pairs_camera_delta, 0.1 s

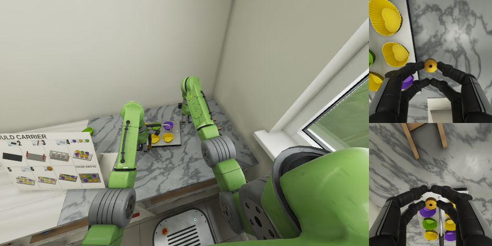R 10 -20 761, -7 59 80, 1 81 -59, 5, tips 18 -12 144, 18 8 143, -18 19 146, -18 -18 146. L -209 125 660, -4 67 74, -1 74 -67, 20, tips 18 18 147, 18 -18 146, -18 -7 143, -18 7 143. Base. Head -17 49. Camera 675, 0 -66 -76

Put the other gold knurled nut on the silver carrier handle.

R: position x=-33 y=+35 z=+13 rotation rx=-2.1 ry=-2.4 rz=-1.2 grip=-1 thumb thumb_x=+0 thumb_y=-1 thumb_z=+1 index index_x=+0 index_y=+1 index_z=+0 middle middle_x=+0 middle_y=-11 middle_z=-4 ring ring_x=+0 ring_y=+11 ring_z=-4 | L: position x=-60 y=-23 z=+15 rotation rx=+0.4 ry=-5.7 rz=-5.0 grip=-15 thumb thumb_x=+0 thumb_y=-8 thumb_z=-3 index index_x=+0 index_y=+12 index_z=-4 middle middle_x=+0 middle_y=+2 middle_z=-1 ring ring_x=+0 ring_y=-1 ring_z=-1 | base forward=+0 left=+0 turn_left=+0.0
